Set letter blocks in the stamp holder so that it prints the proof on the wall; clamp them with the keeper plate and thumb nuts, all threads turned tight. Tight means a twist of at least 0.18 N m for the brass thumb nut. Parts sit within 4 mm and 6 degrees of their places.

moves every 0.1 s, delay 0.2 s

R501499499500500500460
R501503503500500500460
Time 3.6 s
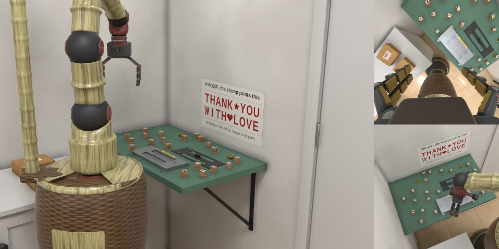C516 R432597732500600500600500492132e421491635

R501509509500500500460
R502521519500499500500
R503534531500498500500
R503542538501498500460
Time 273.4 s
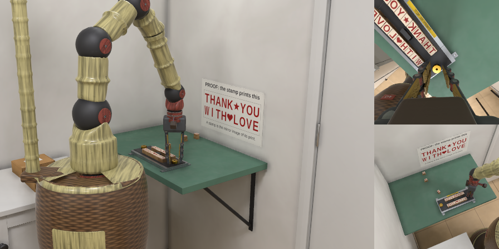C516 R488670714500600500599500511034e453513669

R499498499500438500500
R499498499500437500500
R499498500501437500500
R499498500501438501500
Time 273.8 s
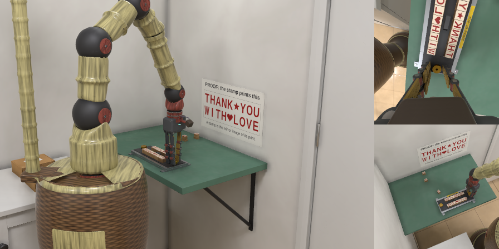C516 R488670714500600499555500584034e453513669

R499499499500442500500
R499499499500450500484
R499498499500469500500
R499498499500488500500
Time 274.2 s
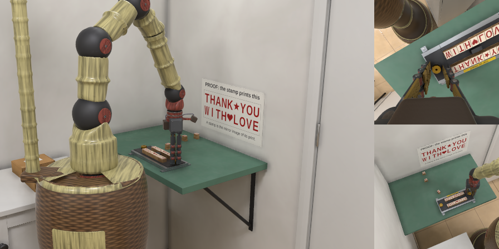C516 R488669714500600500480500598034e453513669

hold
hold
hold
hold
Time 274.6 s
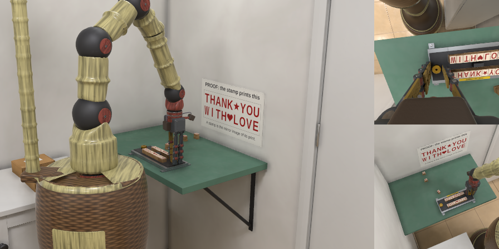C516 R488670714500600500446500584030e453513669

hold
R500498499500500500492
hold
hold
hold
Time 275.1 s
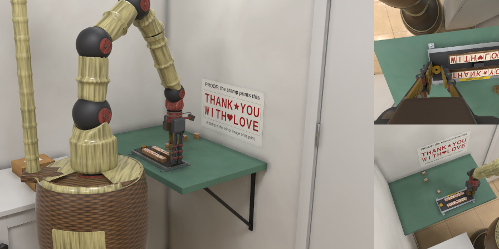C516 R488670714500600499446500584024e453513669

hold
hold
R499498499500520500500
R499498499500540500500
R499498499500554499500
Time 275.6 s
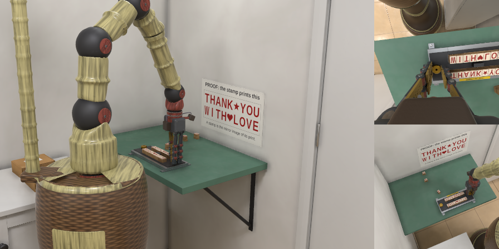C516 R488670714500600499448500585024e453513669

R499498499500559499500
R499498499500562500500
R499498498500563500500
R499498498500563500500
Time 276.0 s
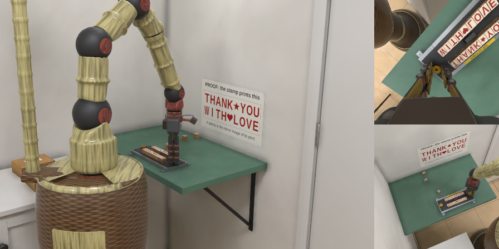C516 R488670714500600500511500599024e453513669

R499498498500563500500
R499498498500563500500
R499498498499563500500
R498498498499563500500
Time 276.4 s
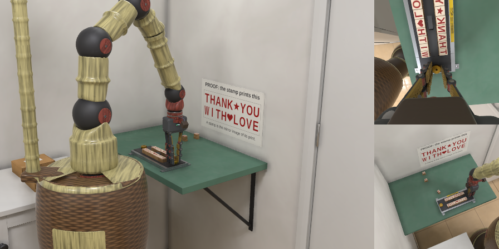C516 R488670714500600500590500544024e453513669

R498498498500563500500
R498498498500563500500
R498498498500563500500
R498498499500563500500
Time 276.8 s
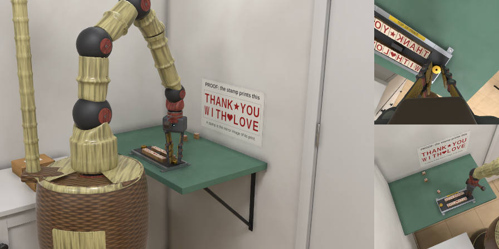C516 R488670714500600500590500457024e453513669

R498498499500563500500
R498498499500563500500
R498498499500563500500
R498498499500562500500
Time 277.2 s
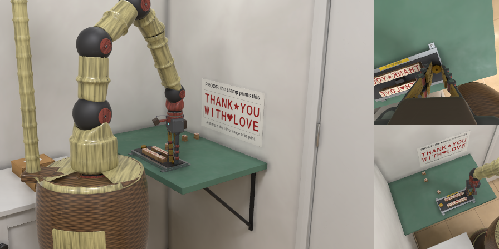C516 R488670714500600500523500403024e453513669

R498498500500562500500
R498498500500563500500
R498498500500563500500
R498498500500563500500
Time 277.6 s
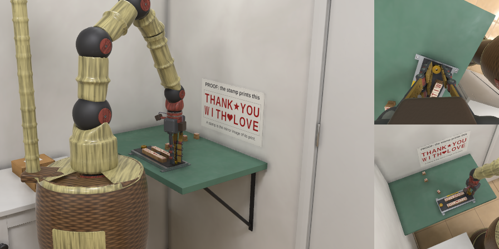C516 R488670714501600500449501414024e453513669

R498498500500562500500
R499498500500558500500
R499498500500550500510
R499498500500531500500
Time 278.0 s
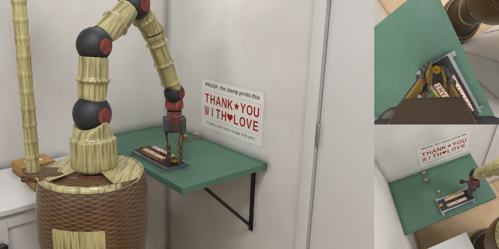C516 R488670714501600500401501486024e453513669

hold
R499498500500502500500
hold
hold
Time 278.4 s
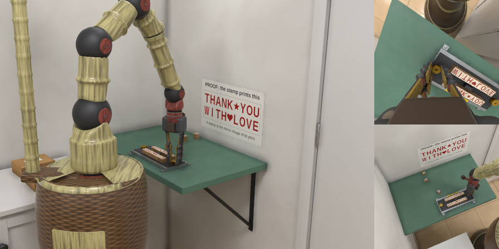C516 R488670714500600500406500533024e453513669

hold
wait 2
R499499499501480500500
R499499499501460500500
R499498499500446500500
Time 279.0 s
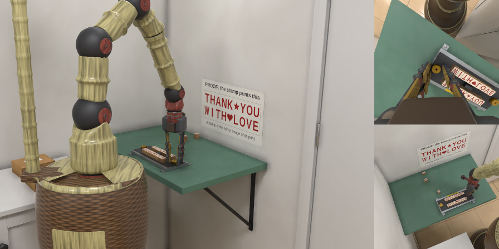C516 R488670714500600500406500533034e453513669

R499498499500440500500
R499498499500437500500
R499499499500437500500
R500498499500437500500
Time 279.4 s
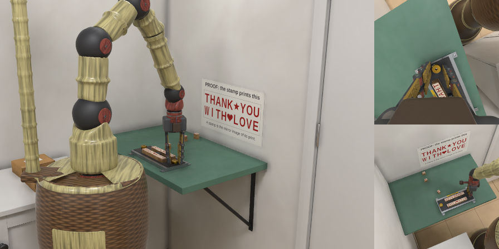C516 R488670714500600500406500466034e453513669

R500498499500438501500
R499498499500438501500
R499499499500437500500
R499499499501437500500
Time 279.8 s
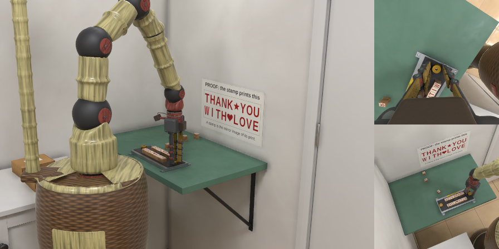C516 R488670714500600500468500405034e453513669

R499498499501437500500
R499498499500437500500
R499498499500437500500
R499499499500437500500
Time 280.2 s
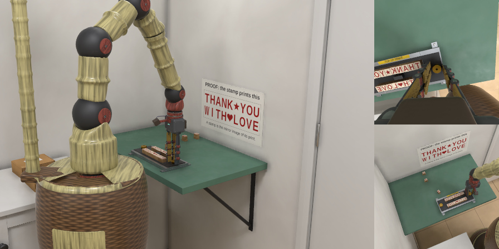C516 R488670714500600500543500410034e453513669

R500498499500438500500
R499498499500438500500
R499498499501437500500
R499499499501437500500
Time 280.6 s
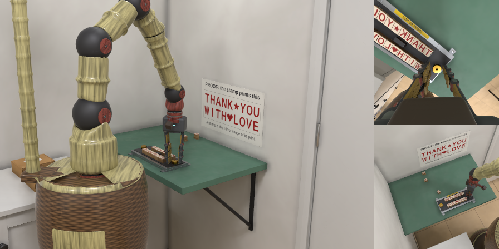C516 R488670714500600500599500488034e453513669

R499499499500437500500
R499498499500437500500
R499498500500437500500
R500498499501438500500
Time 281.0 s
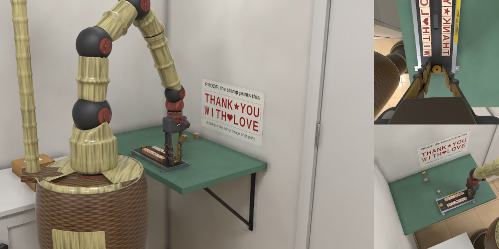C516 R488670714500600500571500570034e453513669

R499499499501438500500
R499499499500442500500
R499498499500450500484
R499498499500469500500
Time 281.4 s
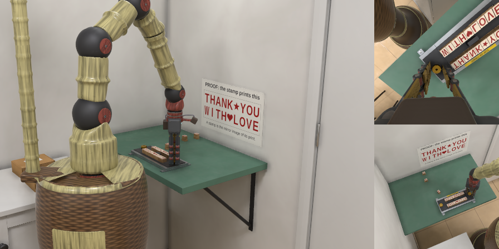C516 R488670714500600500491500600034e453513669

R499498499
hold
hold
hold
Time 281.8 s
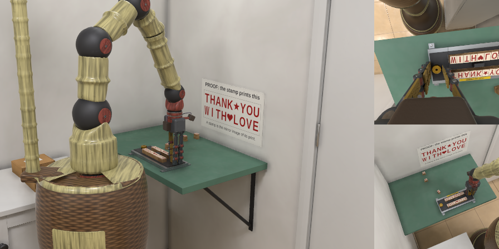C516 R488670714500600500446500584033e453513669

hold
R499498499500500500492
hold
hold
hold
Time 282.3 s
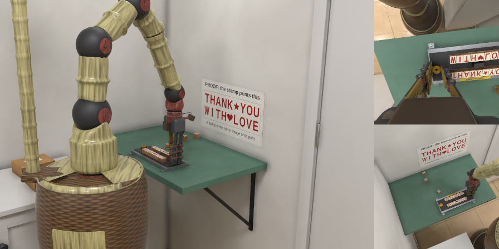C516 R488670714500600500446500584024e453513669

hold
hold
R499498499500519500500
R499499499500540500500
R499499499500555500500
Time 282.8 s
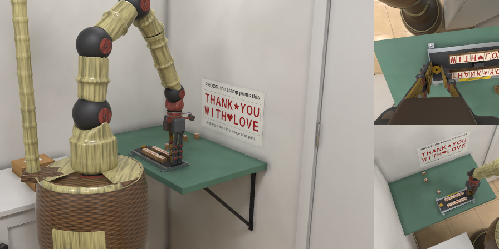C516 R488670714500600500448500585024e453513669

R499498499500560499500
R499499499500562499500
R499499499500562500500
R499499498500563500500
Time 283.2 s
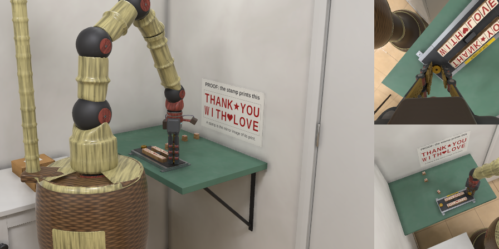C516 R488670714500600500512500599024e453513669

R499499498500563500500
R499499498500563500500
R499498498500563500500
R498498498500563500500
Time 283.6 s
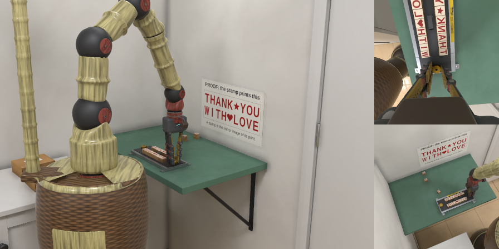C516 R488670714500600500590500544024e453513669

R498498498500563500500
R498499498500563500500
R498499498500563500500
R498499499500563500500
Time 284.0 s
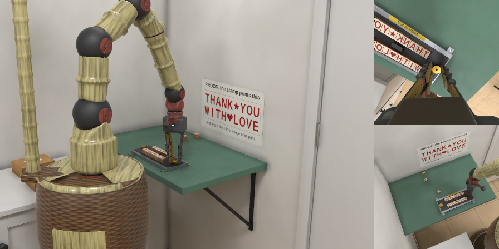C516 R488670714500600500590500457024e453513669

R498499499500563500500
R498499499500563500500
R498499499500563500500
R498499499500563500500
